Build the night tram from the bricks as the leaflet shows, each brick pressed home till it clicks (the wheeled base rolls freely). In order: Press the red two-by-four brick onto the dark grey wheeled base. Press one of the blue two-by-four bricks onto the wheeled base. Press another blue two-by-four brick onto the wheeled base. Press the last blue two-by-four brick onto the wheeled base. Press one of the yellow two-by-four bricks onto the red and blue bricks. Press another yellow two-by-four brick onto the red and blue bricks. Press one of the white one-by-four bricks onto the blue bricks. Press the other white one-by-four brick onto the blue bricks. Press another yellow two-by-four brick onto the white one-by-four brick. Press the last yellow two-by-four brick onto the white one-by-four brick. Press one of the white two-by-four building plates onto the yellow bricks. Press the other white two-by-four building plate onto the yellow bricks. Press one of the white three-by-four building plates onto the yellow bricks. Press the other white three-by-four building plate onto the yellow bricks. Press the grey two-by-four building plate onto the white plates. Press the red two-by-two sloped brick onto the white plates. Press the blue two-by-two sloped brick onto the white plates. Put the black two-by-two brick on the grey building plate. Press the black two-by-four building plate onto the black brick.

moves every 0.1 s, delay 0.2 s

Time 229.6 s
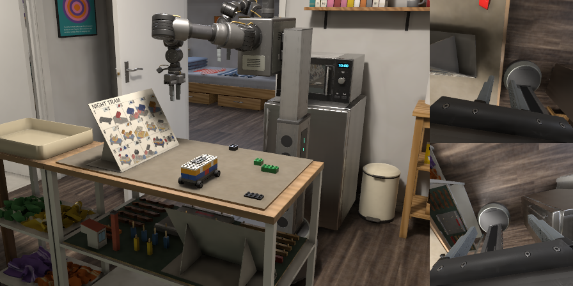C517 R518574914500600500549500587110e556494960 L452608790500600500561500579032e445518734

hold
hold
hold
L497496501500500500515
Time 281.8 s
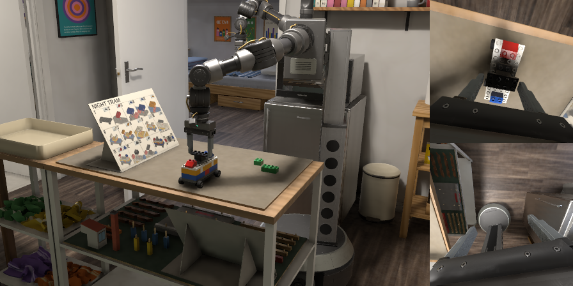C517 R538574869500600500523500597110e562494924 L487631641500600500413500550072e542540653

L501493500
L501486500
L501480500
L498477503500501501500
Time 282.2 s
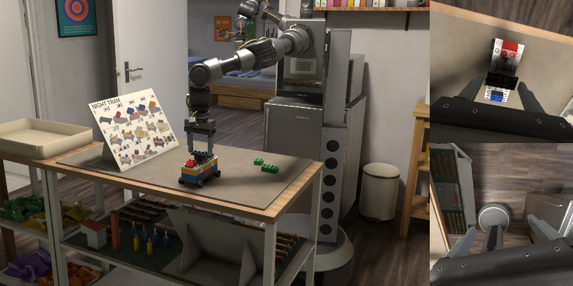C517 R538574869500600500523500597110e562494924 L487629641500600500413500550081e542539653

L496478508501503502500
L494479521503508505500
L494480537505513510500
L495480552507515512500
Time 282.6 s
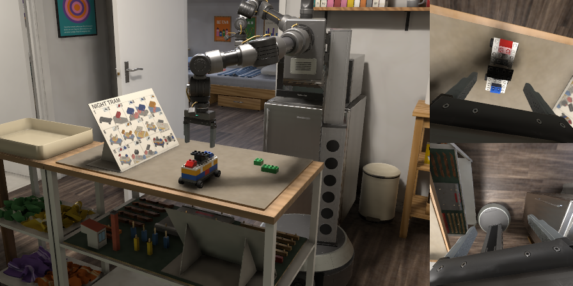C517 R538574869500600500523500597110e562494924 L486620643498600501415498552100e544536651

L500481563509516511500
L502483566509515509500
L504486563508513507500
L504489555507511505500
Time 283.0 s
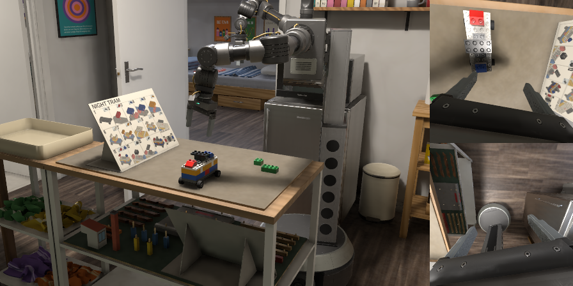C517 R538574869500600500523500597110e562494924 L485612664484598512429480568100e553534647

L504493544506509503500
L504496533505507502500
L503498521504505502500
L502500511
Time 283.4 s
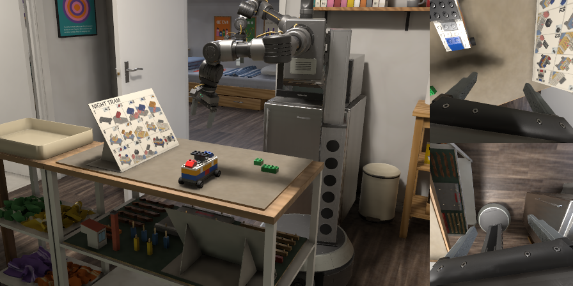C517 R538574869500600500523500597110e562494924 L487608685481595523441470575100e556533646

L501500505
hold
hold
hold
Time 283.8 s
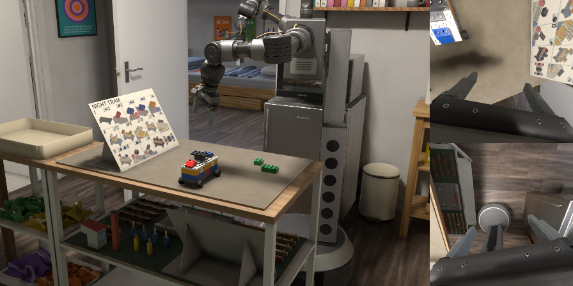C517 R538574869500600500523500597110e562494924 L487608689480595526444467576100e556533646

hold
hold
hold
hold
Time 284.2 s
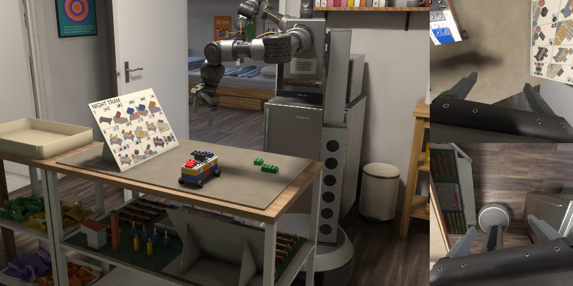C517 R538574869500600500523500597110e562494924 L487608689480595526444467576100e556533646

hold
L500500500
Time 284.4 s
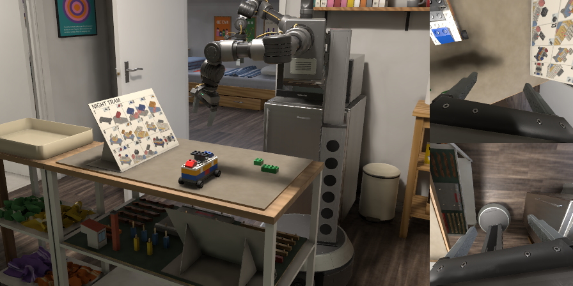C517 R538574869500600500523500597110e562494924 L487608689480595526444467576100e556533646

hold
hold
hold
L500500500
done
